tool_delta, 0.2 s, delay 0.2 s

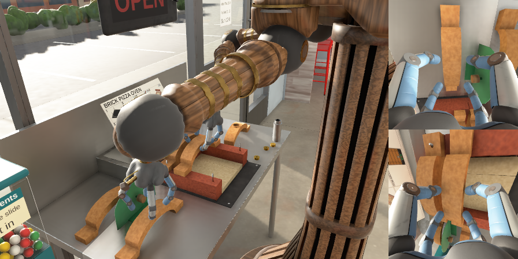R 1 621 1188, -29 94 17, 21 24 -95, 83, tips 0 -52 178, 51 0 178, 0 50 178, -51 0 178. L -177 664 820, -7 100 4, -96 -6 -27, 92, tips 0 56 179, 56 0 179, 0 -56 179, -56 0 179. Base. Camera 787, -2 43 90, 100 4 0

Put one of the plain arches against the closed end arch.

R488488506502499500508t500497501i504500501m500505501r496500501 L500500500500500500499i500499500m500500500r500500500
